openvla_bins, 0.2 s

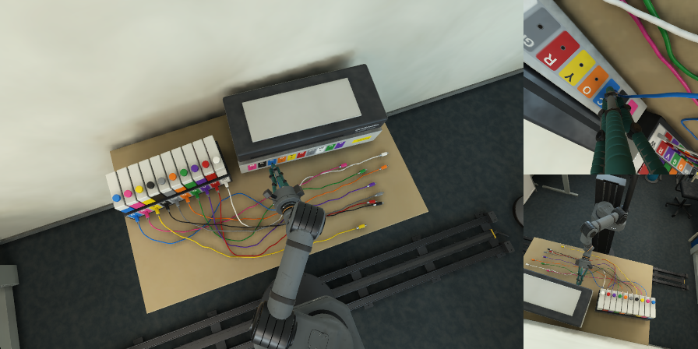R 51 -21 1287, -25 -70 66, 13 66 74, 15. Base. Camera 1303, -1 -27 -96

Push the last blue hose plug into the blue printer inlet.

127 123 130 128 128 128 1 128 128 128
